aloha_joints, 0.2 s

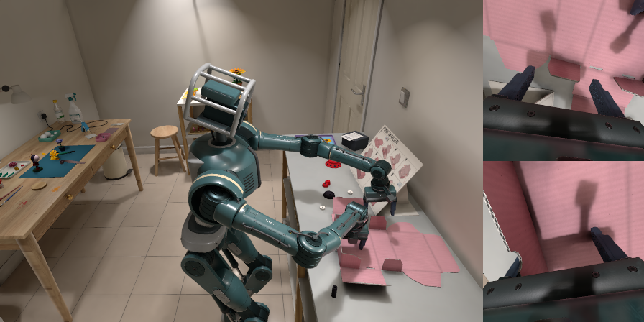R joints 72 19 -88 76 81 -72 -34, 511 -27 16, 1 21 -98, 100 0 1, 87. L joints 82 7 -85 41 78 -81 -56, 642 96 90, 13 0 -99, -99 0 -13, 90. Torso joints 378. Base. Camera 277 -982 935, -16 86 -49, 99 15 -5
[1.439, 0.121, -1.489, 0.713, 1.367, -1.412, -0.977, 0.82, 1.260, 0.331, -1.531, 1.325, 1.413, -1.262, -0.594, 0.79, 0.378, 0.000, 0.000, 0.000]

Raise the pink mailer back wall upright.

[1.437, 0.108, -1.488, 0.685, 1.368, -1.409, -0.991, 0.82, 1.245, 0.314, -1.531, 1.277, 1.442, -1.273, -0.627, 0.76, 0.378, 0.000, 0.000, 0.000]
